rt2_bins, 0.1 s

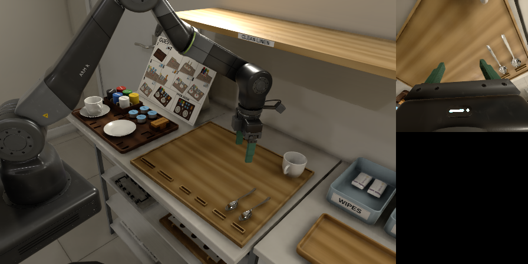R 538 -350 957, 0 1 -100, -64 -77 -1, 85. Base. Camera -119 -700 1459, 66 54 -52, 65 -76 4

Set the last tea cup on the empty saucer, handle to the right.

0 135 111 127 128 128 119 57 128 128 128
